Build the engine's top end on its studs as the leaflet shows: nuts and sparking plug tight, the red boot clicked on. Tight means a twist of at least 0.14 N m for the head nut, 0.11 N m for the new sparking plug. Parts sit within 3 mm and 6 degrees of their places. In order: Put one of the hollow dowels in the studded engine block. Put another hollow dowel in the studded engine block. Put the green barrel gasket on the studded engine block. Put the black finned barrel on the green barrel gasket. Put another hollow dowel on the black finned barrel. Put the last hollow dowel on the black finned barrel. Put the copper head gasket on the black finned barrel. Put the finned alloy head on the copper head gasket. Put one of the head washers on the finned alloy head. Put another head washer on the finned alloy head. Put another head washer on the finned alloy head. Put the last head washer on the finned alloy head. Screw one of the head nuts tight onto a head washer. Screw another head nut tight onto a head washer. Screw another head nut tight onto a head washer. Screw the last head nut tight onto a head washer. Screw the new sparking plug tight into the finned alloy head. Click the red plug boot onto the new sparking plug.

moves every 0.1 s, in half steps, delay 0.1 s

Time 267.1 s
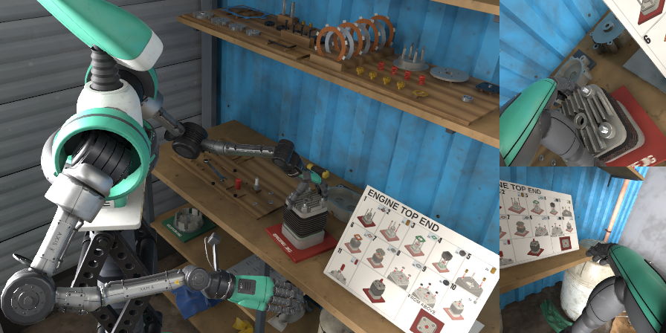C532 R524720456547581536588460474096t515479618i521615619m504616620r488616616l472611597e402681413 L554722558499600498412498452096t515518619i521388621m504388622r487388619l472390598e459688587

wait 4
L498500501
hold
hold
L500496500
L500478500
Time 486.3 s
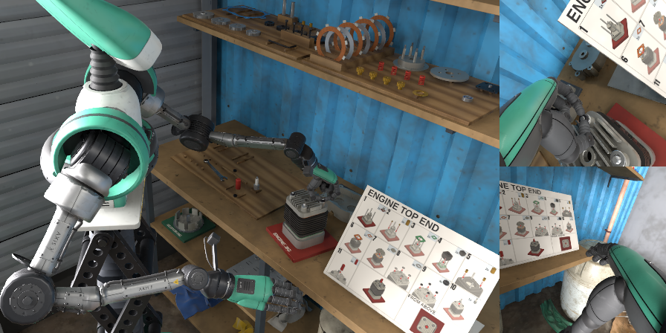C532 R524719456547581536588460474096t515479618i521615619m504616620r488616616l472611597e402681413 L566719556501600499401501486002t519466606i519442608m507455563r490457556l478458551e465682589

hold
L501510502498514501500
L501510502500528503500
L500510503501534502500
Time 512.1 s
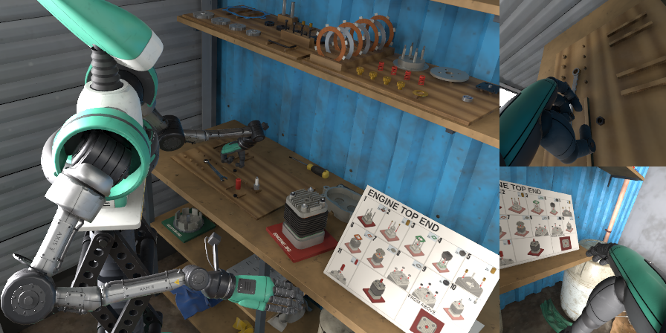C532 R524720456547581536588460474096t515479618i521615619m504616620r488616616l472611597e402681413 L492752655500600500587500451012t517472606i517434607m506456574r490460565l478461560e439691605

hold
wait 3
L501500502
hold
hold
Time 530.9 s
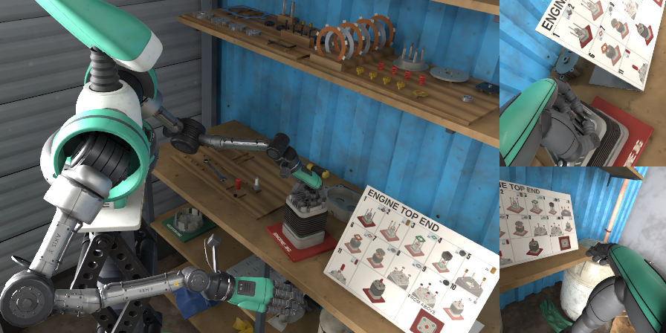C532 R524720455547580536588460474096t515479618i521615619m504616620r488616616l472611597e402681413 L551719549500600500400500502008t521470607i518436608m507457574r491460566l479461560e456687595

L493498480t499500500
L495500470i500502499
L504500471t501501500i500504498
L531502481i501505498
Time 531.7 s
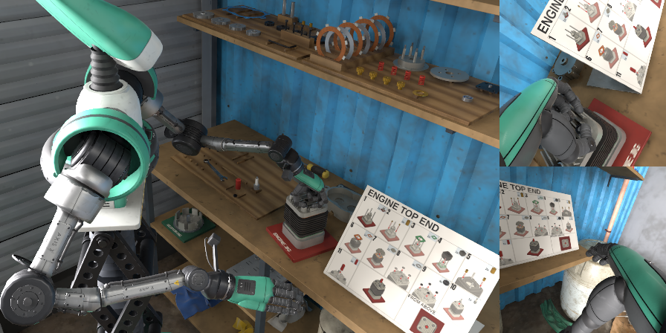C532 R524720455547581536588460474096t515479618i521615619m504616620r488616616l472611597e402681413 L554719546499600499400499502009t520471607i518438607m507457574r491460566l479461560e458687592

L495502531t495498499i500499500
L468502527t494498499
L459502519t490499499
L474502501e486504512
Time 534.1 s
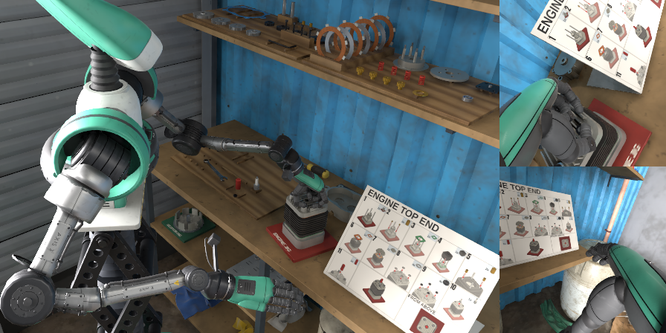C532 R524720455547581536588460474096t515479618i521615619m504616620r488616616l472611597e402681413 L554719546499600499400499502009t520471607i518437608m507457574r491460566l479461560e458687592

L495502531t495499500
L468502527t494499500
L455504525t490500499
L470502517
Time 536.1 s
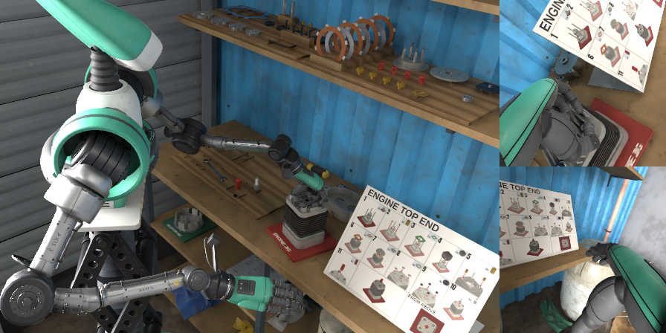C532 R524720455547580536588460474096t515479618i521615619m504616620r488616616l472611597e401681413 L553719548500600499400500502009t525470607i518437608m507457574r491460566l479461560e456687594

L465502511t492500499
L487500488t497500499
L496500474t500501500i500502499
L498500467
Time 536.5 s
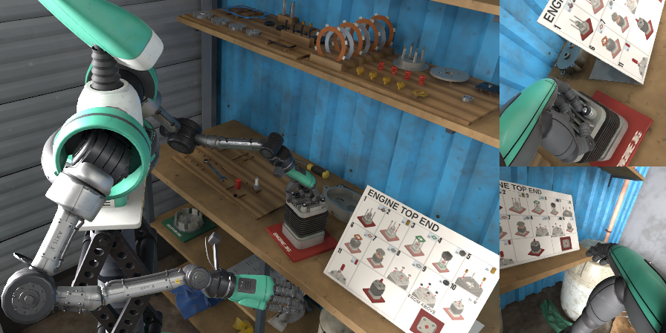C532 R525719457547581536588460474096t515479618i521615619m504616620r488616616l472611597e402681413 L548719550500600499400500501008t517469606i518434609m507457574r491460566l479461560e453688596

L521502472
L541504486
L533498508
L510498521
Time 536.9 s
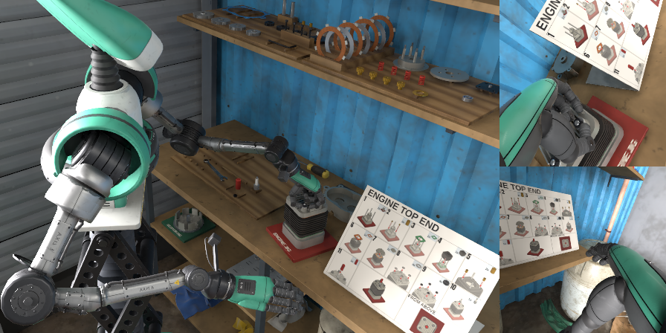C532 R524720455547581536588460474096t515479618i521615619m504616620r488616616l472611597e402681413 L554720546499600500400499502009t518470607i518436608m507457574r491460566l479461560e458687591

L502500530
L502500533t496498499
L479502528
L457502524t491498499
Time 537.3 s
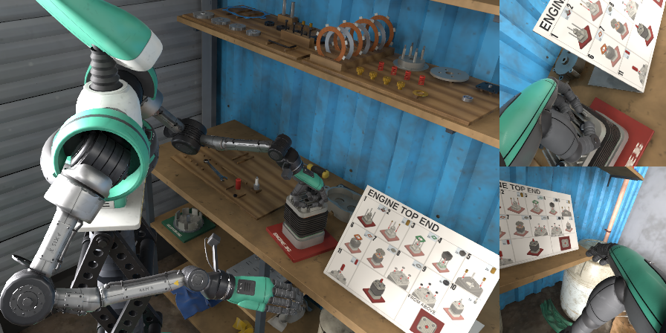C532 R524720455547581536588460474096t515479618i521615619m504616620r488616616l472611597e401681413 L554719548500600499400500502009t525471607i518436608m507457574r491460566l479461560e458687593

L465502511t489500499
L487500488t497501500
L495500473t501501500
L498500467
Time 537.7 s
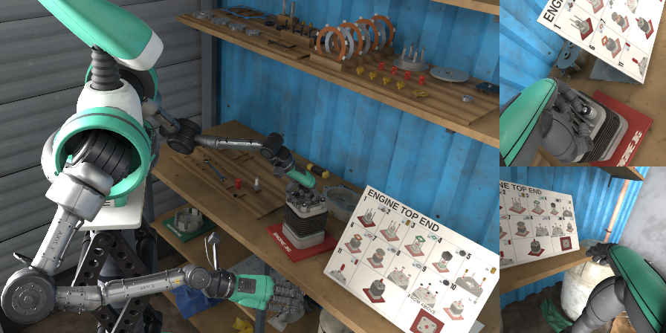C532 R524719457547581536588460474096t515479618i521615619m504616620r488616616l472611597e402681413 L548719551500600500400500501008t515469606i517435608m507457574r491460566l479461560e453689596

L521500469
L542500472m499500500
L533500490
L513498515e505492512
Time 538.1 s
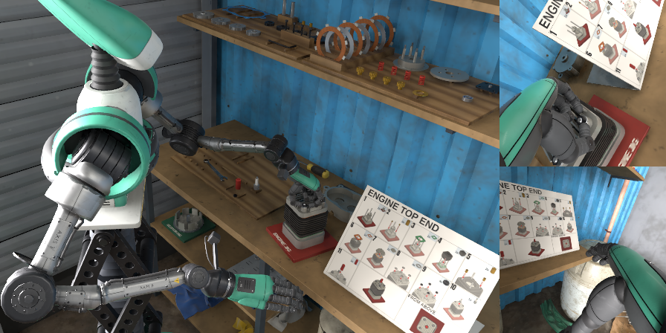C532 R524719456547581536588460474096t515479618i521615619m504616620r488616616l472611597e402681413 L552720546499600499400500501009t517470606i518436608m506457574r491460566l479461560e457688592

L505500530
L501500536
L479502531t495498500
L459504522t494498500
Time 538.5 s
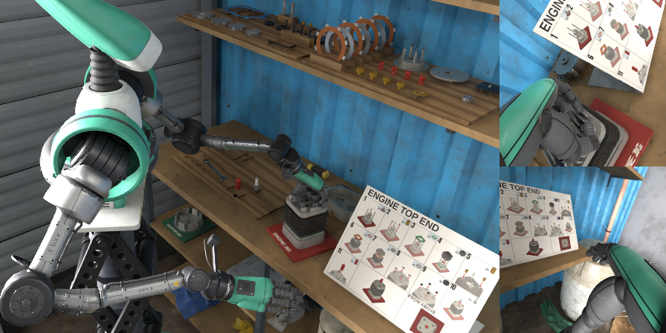C532 R524720455547580536588460474096t515479618i521615619m504616620r488616616l472611597e401681412 L554719548500600499400500502010t524471607i518436608m506457574r491460566l479461560e458687593

L467504507t491498499
L489500483t498500500
L497500471t500501500
L499500464t501501500
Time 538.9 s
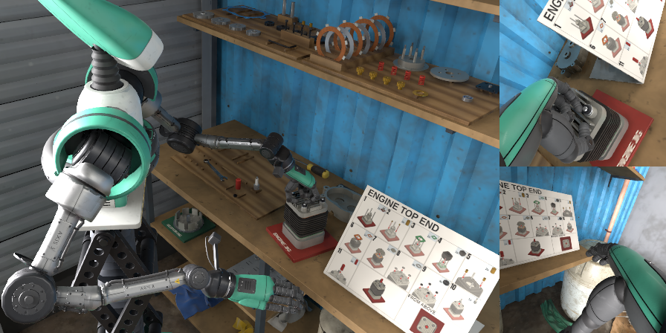C532 R524719457547581536588460474096t515479618i521615619m504616620r488616616l472611597e402681413 L548720551500600500400500501008t516469606i517436608m506457574r491460566l479461560e453688596

L522500463
L545502470
L537498485
L513498515
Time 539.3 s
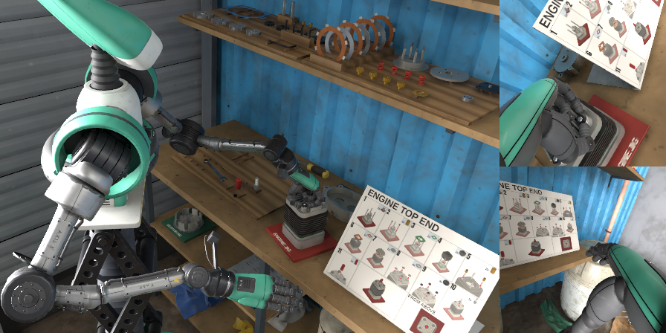C532 R524719456547581536588460474096t515479618i521615619m504616620r488616616l472611597e402681413 L552720546500600499400500501008t517470606i518436608m506457574r491460566l479461560e457687592

L503500529
L500500534
L479500531t495498499
L457504524
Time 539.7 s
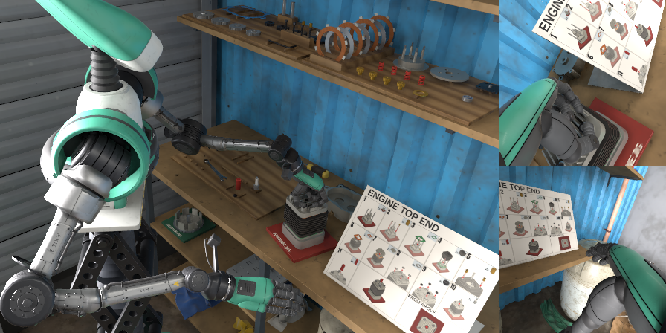C532 R524720455547581536588460474096t515479618i521615619m504616620r488616616l472611597e402681412 L554719548500600499400500502009t523471607i518436608m506457574r491460566l479461560e458687593

L465506517t494501500
L483500504t497501501
Lt500501501
hold
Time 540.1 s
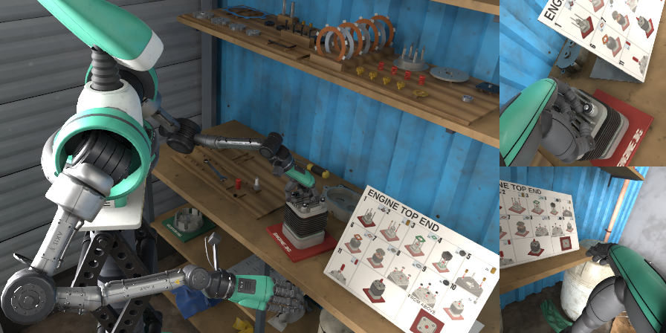C532 R525720456547581536588460474096t515479618i521615619m504616620r488616616l472611597e402681413 L548720552500600500400500501008t518469606i518436608m506457574r491460566l479461560e452689597

hold
hold
L500498497500488500500
L502496496500474500500
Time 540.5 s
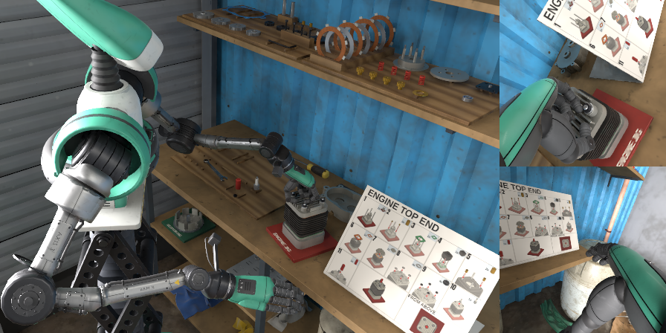C532 R525720456547581536588460474096t515479618i521615619m504616620r488616616l472611597e402681413 L548719551500600500400500501008t518469607i518436608m506457574r491460566l479461560e453689596

L505494493500456500500
L508492491502442499500e521502453
L508494491502434499500e528498450
L506496492502432499500e536486456
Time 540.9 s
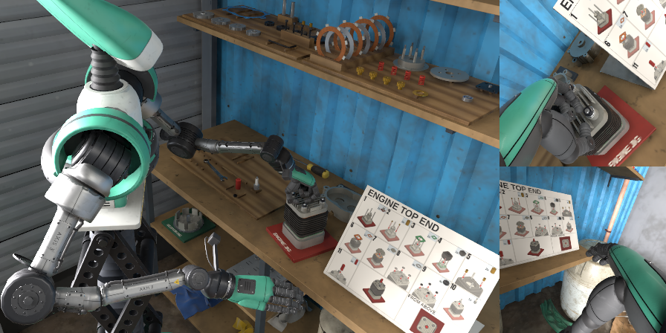C532 R524720456547581536588460474096t515479618i521615619m504616620r488616616l472611597e402681413 L548719550500600499404499473008t518469607i518436608m506457574r491460566l479461560e455690590

L506504492502432499500e536484453
L508504494502436499500
L506506495502448499500
L505502496503464500500
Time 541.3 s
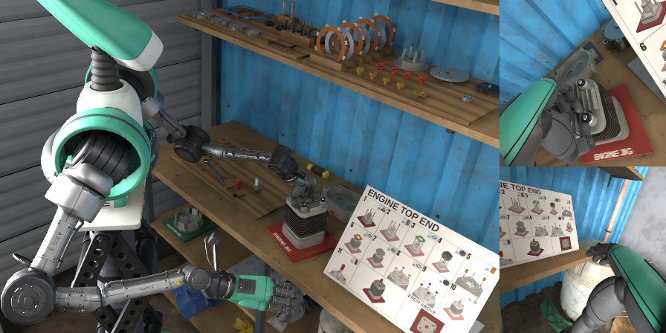C532 R524720456547581536588460474096t515479618i521615619m504616620r488616616l472611597e402681413 L550719548500600499428500431008t518469607i518436608m506457574r491460566l479461560e462687580

L502500499503482500500
L499500498500494500500
hold
hold
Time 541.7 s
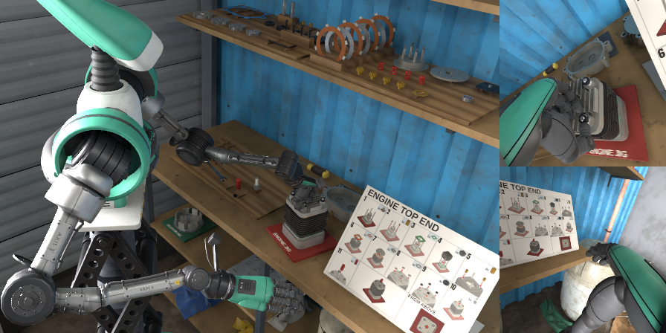C532 R524720456547581536588460474096t515479618i521615619m504616620r488616616l472611597e402681413 L550720548500600500441500420008t518469607i518436608m506457574r491460566l479461560e464686574

L501500502t500499500
L501498502500498500500t500496498i500504498m500500499l500500499
Lt500498500i500502500m500500501
L500500500t500496500i501505500m500500501
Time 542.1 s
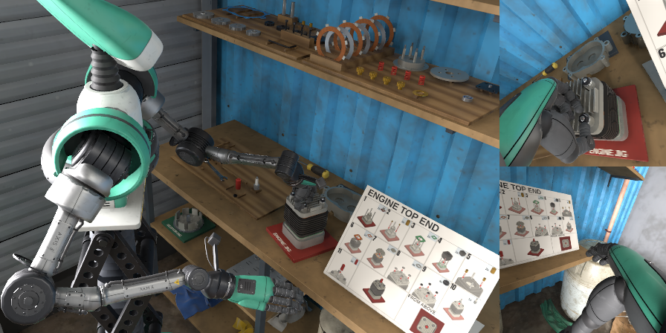C532 R524720456547581536588460474096t515479618i521615619m504616620r488616616l472611597e402681413 L551719548500600500441500419005t518467606i518438607m506457574r491460566l479461559e464686574

hold
Li501505500
Lt500502500i500501500
Lt500498498i500503498m500500498r499500499
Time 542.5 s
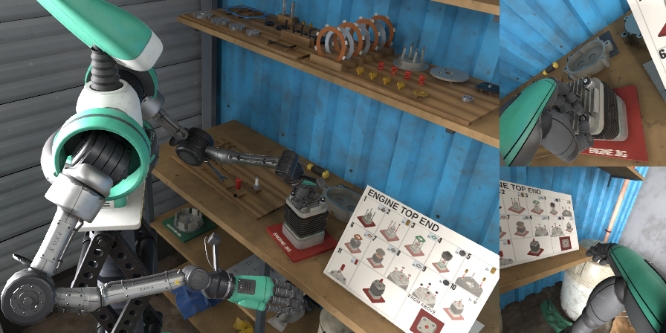C532 R524720456547581536588460474096t515479618i521615619m504616620r488616616l472611597e402681413 L551720548500600500441500419002t518466606i518442608m506457573r490460565l478461559e464686574

Lt500497498i500504498r499499498l500499499
Lm500500497
L500502500t501496498i501504498r500499498l501500498
L500504500t501495498i501505498m500500498
L500506500i501506498r500500498
hold
L500508500t501493497i501507497m500500499l500499499
hold
Lt501492497i502508496m500500498r500499499l500499499
hold
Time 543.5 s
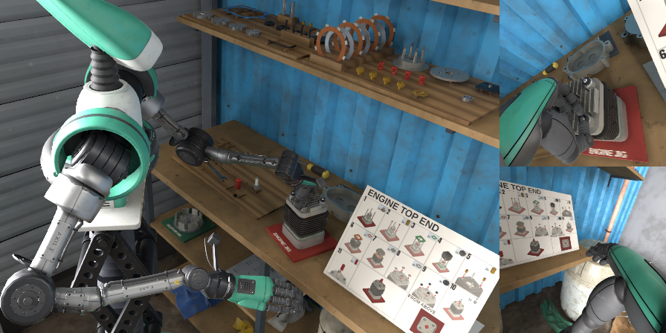C532 R524720456547581536588460474096t515479618i521615619m504616620r488616616l472611597e402681413 L551720548501600500441500419002t518466606i518442608m506457570r490459562l479460556e464686574

L501500502t501491496i502509495r500500499l500500499
L503500500
Lt501490495i501510494m500499499r500500499
hold
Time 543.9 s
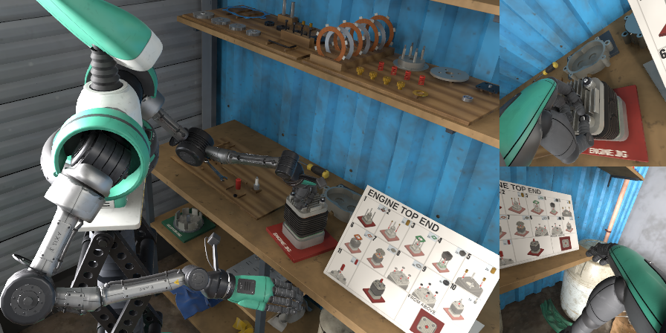C532 R524720456547581536588460474096t515479618i521615619m504616620r488616616l472611597e402681413 L551720548500600500441500419001t518466606i520442608m506457568r490459561l478460555e464686574

L500500500t501488494i501511493m500500499r500499499l501500499
hold
Lt501487493i500513492m500500499r500500499
hold
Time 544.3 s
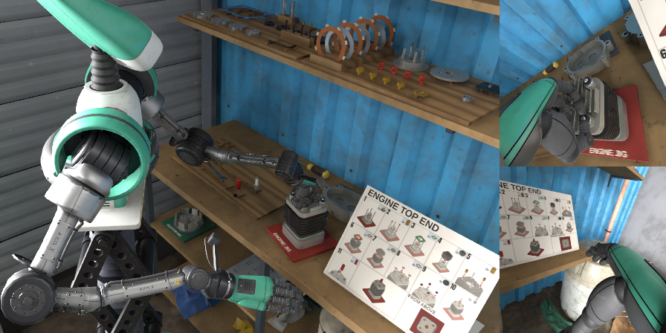C532 R524720456547581536588460474096t515479618i521615619m504616620r488616616l472611597e402681413 L550720548500600500441500419001t518466606i522443608m506456567r490458560l479460554e464686574

L500500500t501485492i499514491m500500499r500500499l500499499
hold
hold
Lt504483491i503515491m500500499r500499499l500500499
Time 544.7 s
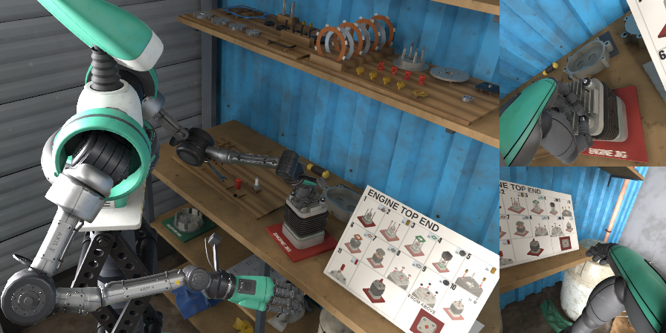C532 R525720456547581536588460474096t515479618i521615619m504616620r488616616l472611597e402681413 L551719548501600500441500419002t516466607i518442608m506456566r490458559l478459553e464686574

hold
Lt503485491i503514491
Lt501493497i501506497
Lt499500500i500499500m500500501r500501501l500500501
Lt499501500
Lt500502500i500498500
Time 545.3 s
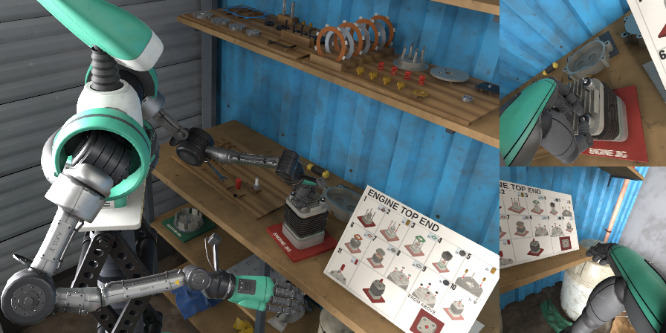C532 R524720456547581536588460474096t515479618i521615619m504616620r488616616l472611597e402681413 L551719548500600500441500419002t517466607i518442608m506456566r490458559l478459553e464686574

Lt500503500i500497500
Lt500504500
Lt500501500i499497500m500500502r500500501l501500501
Lm500501505r500501504l501502503
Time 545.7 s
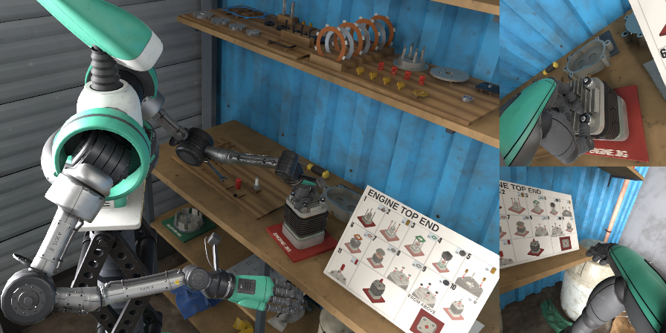C532 R524720456547581536588460474096t515479618i521615619m504616620r488616616l472611597e402681413 L550720548500600500441500419008t517470607i518438608m506456567r490459559l478459554e464686574

L500498500m500500506r500501505l500501504
L500496500t500498500i500502500m500500506r500501505l500501505
Lt501495500i501505500
Li501505500
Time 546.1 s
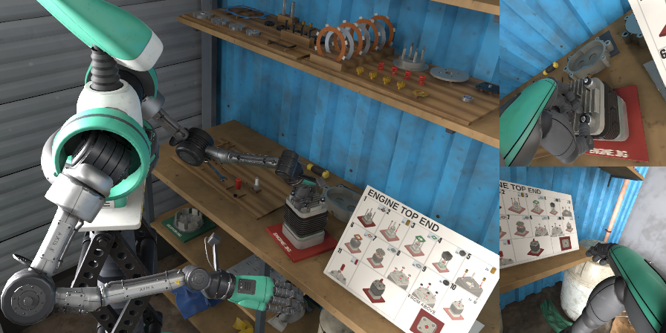C532 R524720456547581536588460474096t515479618i521615619m504616620r488616616l472611597e402681413 L550719548500600500441500419004t517467607i518439608m506457574r490460565l478461559e464686574

Li501505500
Lt500502500i500505500
Lt500498497i500504497m500500499
Lm500500498r500500499l500500499
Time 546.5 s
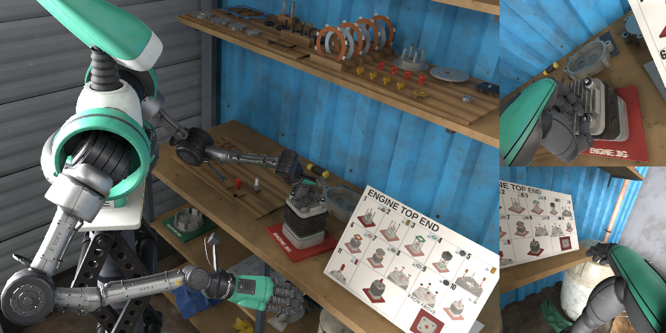C532 R524720456547581536588460474096t515479618i521615619m504616620r488616616l472611597e402681413 L551719548501600500441500419002t517467607i518443609m506457574r490460566l479461560e464686574

Lt501495498i501505498m500500497r500500498l500500498
L499500498t501495498i501506498
L500502500t501495498m500500498r500499498l501500498
L499504498t501494497i501507496m500500498r500499498
L499506498
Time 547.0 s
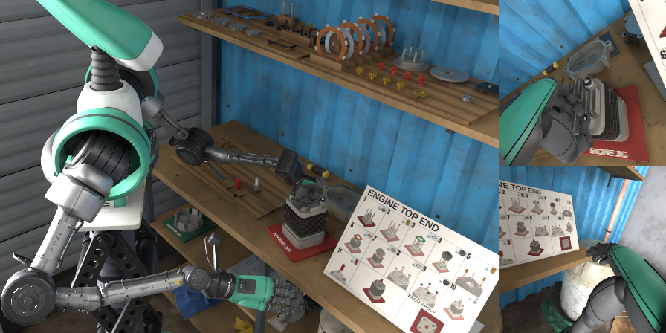C532 R524720456547581536588460474096t515479618i521615619m504616620r488616616l472611597e402681413 L551719548501600500441500419002t517466606i518443608m506457570r490459563l479461557e464686574

L499508498t501492497i502508496l500499499
hold
Lt501491496i502509495m500500499r499500499l500500499
L502508499
Lt501490495i501511494m500500498r500500498l500500499
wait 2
Lt502488495i503512493r500499499l500500499
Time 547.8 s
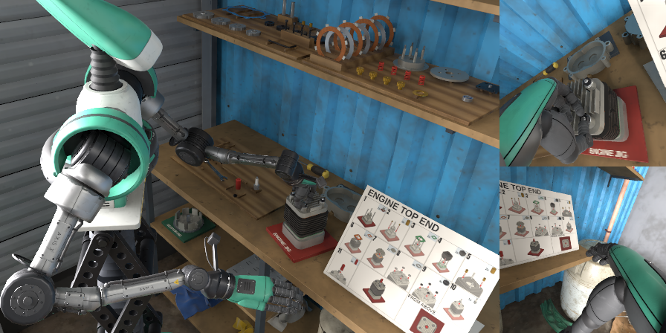C532 R524720456547581536588460474096t515479618i521615619m504616620r488616616l472611597e402681413 L551719548501600500441500419002t517466606i518442608m506457568r490459560l478460555e464686574

hold
Lt502487494i501513492m500499499
hold
Lt503488493i497513492r500500499l501499499
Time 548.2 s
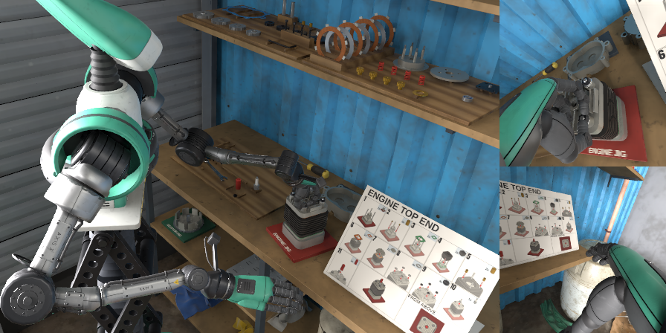C532 R524720456547581536588460474096t515479618i521615619m504616620r488616616l472611597e402681413 L551719547501600499441500419000t516464606i524444608m506456567r490458559l478460554e464686574

Lt503486492m500500499
Lt500489494i502512493
Li502512493m500500499l500500499
Lt500489494i502513492m500500499r500499499
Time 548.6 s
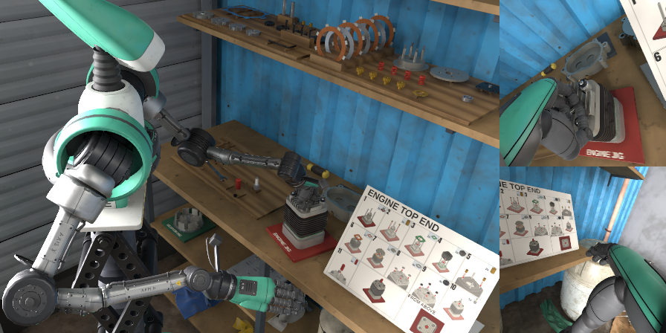C532 R525720455547581536588460474096t515479618i521615619m504616620r488616616l472611597e402681413 L552720547501600500441500419000t520459603i520448606m506456566r490458559l479459553e465685573

Lt500489493i502514491m500500499
Lt500488493
Lt500487492i503515490m500500499r499500499
Lt500486491i503516489l500499499
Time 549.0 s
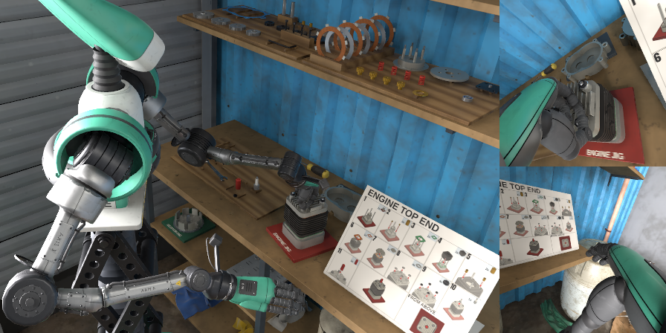C532 R525720455547581536588461474096t515479618i521615619m504616620r488616616l472611597e402681413 L552720547501600500441500419000t520458604i520448606m506456565r490457558l478459552e465685573

hold
L485504510501500502500t501485490i504517488m500499499
L485504510501512502500
L485504510501526502500
L485504510498534501500t501484490i504518488m500500499r500499499l500500499
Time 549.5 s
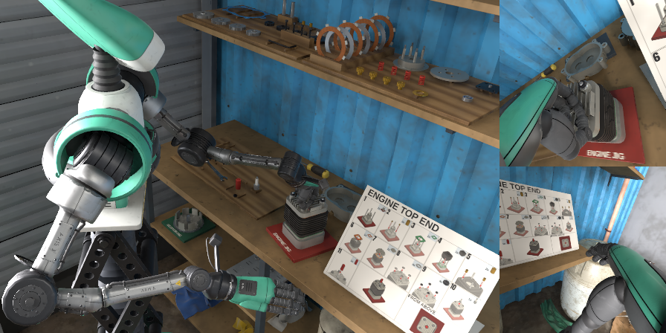C532 R525720455547581536588461474096t515479618i521615619m504616620r488616616l472611597e402681413 L552720547500600500438500421000t520458604i519448607m507455564r490458557l478458552e465685574

L485504510498536501500
L485504510501536502500t501484489
L486506512501536502500t501483489i504519487
L486506512500524500500i504519486
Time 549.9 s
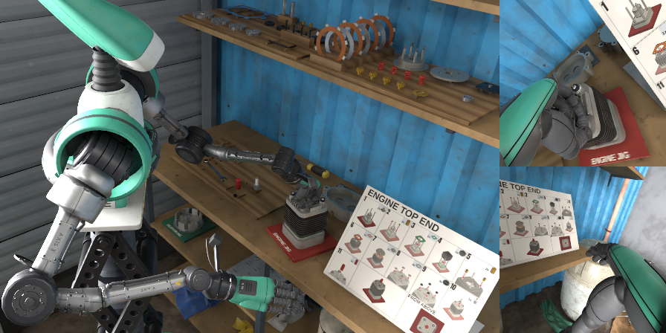C532 R525720455547581536588460474096t515479618i521615619m504616620r488616616l472611597e402681413 L552719547500600500420500439000t520458605i519448607m507455563r490457556l478458551e462687580

L485506513500510500500
hold
hold
L488508513501514502500
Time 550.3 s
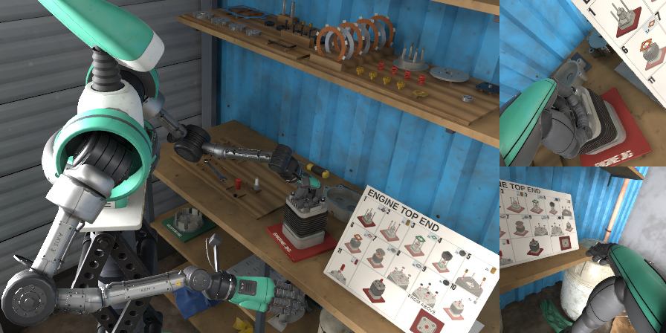C532 R525720455547581536588461474096t515479618i521615619m504616620r488616616l472611597e402681413 L552719547501600500414500449000t520457605i519448608m507455563r490457556l478458551e461688583

L489508512501530502500
L492508512500536500500t500483488
L492508512498536501500
L492508512500536503500
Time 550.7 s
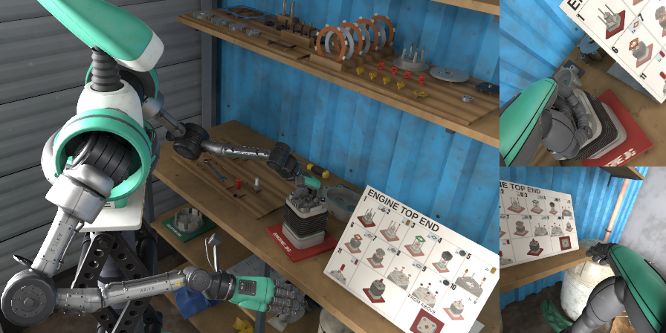C532 R525720455547581536588460474096t515479618i521615619m504616620r488616616l472611597e402681413 L552719547501600500407501464000t520457605i519448608m507455563r490457556l478458551e459688587

L493508514501534502500i504520486e490494537
L493508514500522500500
hold
hold
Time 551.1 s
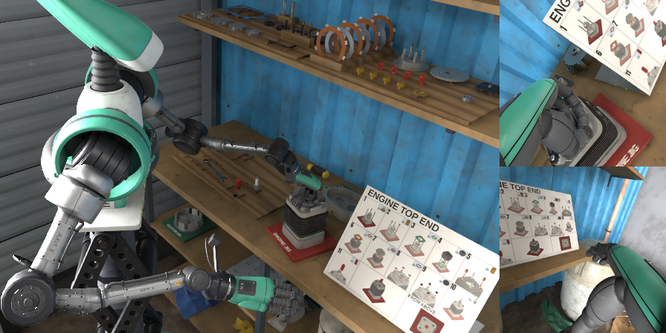C532 R525720455547581536588460474096t515479618i521615619m504616620r488616616l472611597e402681413 L552719546501600500401500486000t521457605i519448608m507455563r490457556l478458551e458686593

hold
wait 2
L498498504500500500500
hold
Lt500484487i504518486
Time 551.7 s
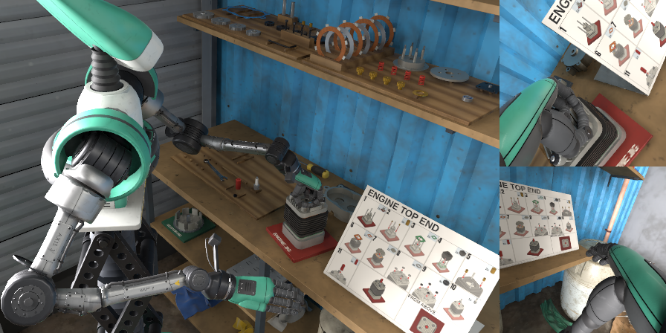C532 R525720456547581536588460474096t515479618i521615619m504616620r488616616l472611597e402681413 L552719546500600499401500486000t520458606i519449608m507455563r490457556l478458551e458686592

hold
Li504517485
L498498501t500487489i504514488m500499498r500499498l500499499
Lt499492492i502510492m500499497l500499498
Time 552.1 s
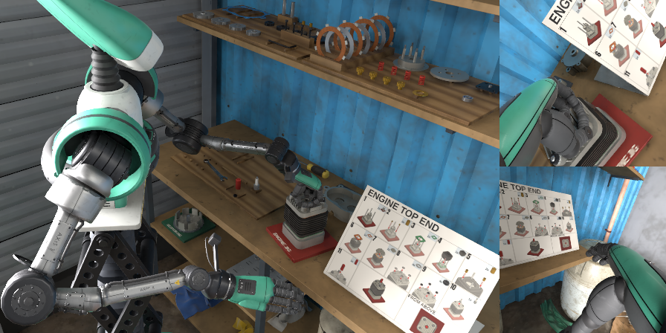C532 R525720456547581536588460474096t515479618i521615619m504616620r488616616l472611597e402681413 L552719546500600499401500486000t520458606i519449608m507455562r490457556l478458551e458686592

Lt499497496i502505496r500499498
L500500500t498502499i501500499m500499498r500499498l500499498
Lt497503500i499498500m500501502r500500501l501500501
Lt498502500m500502505r500501503l501502503
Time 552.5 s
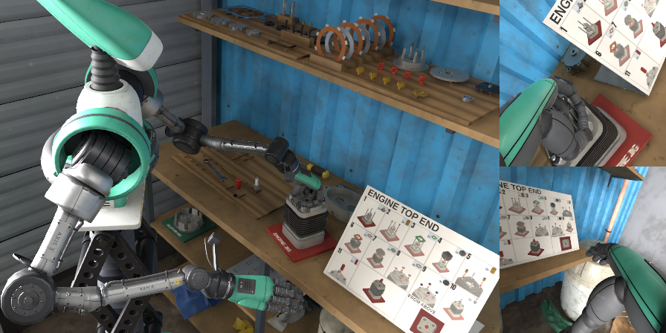C532 R524720456547581536588460474096t515479618i521615619m504616620r488616616l472611597e402681413 L552719546501600499401500486000t519461604i520448607m507454560r490456554l477457549e458686592

Lt499501500m500502506r500502504l501502504
Lt500499500i500501500m500501505r500502504l501502504
Li500501500r500501502l501500501
Lt500502501i500497501m500500504r500500503l500500502
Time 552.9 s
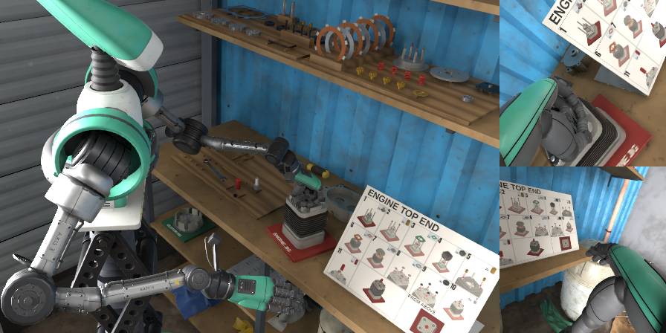C532 R524720456547581536588460474096t515479618i521615619m504616620r488616616l472611597e402681413 L552719546501600499401500486000t518461604i519447607m507456566r490458559l478459553e459686592

Lt500506502i499491501m500500505r500500504l501503503
Lt500507502i499490501m500501506r500500504l501502506
Li499494500m500500505r500500503l500501504
Lt500504501r500500502l500499503
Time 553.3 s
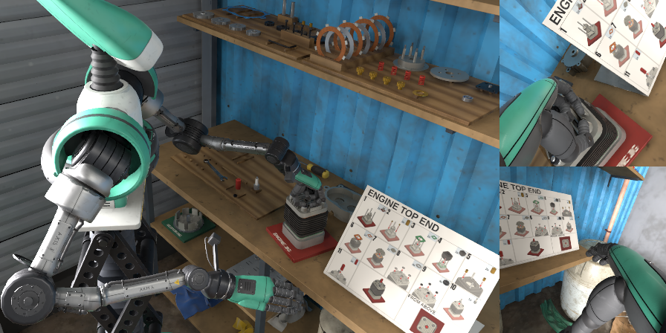C532 R524720456547581536588460474096t515479618i521615619m504616620r488616616l472611597e402681413 L552719546501600499401500486004t518467606i518438608m507457573r490458563l479461558e459686592

L498500501t500505501i499498500
L498498504t500505501r500501501
Lr500501501
Lt499500500
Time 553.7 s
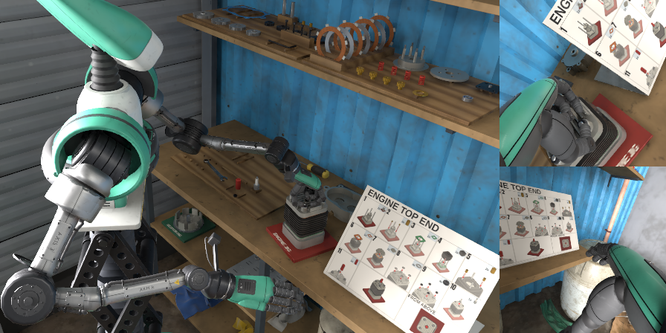C532 R524720456547581536588460474096t515479618i521615619m504616620r488616616l472611597e402681413 L552718547500600499401500486010t518471607i518436608m507456574r490459565l479461559e458686592

Lt500499500r500501501
Lt500498500
hold
L498498501500494500500t500500499i500499500
L498496501500480500500
L497494503500462500500
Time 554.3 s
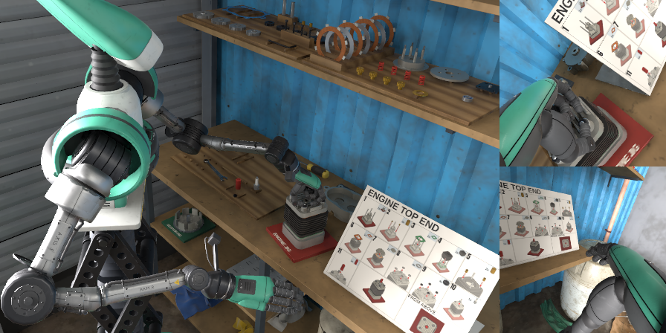C532 R524720456547581536588460474096t515479618i521615619m504616620r488616616l472611597e402681413 L552718547500600499402500480010t517470606i518435608m507456574r490460566l479461560e459687591

L496496501500442500500i500501500
L494498502502430499500t500500501
L495504504502426499500
L495506504503434500500
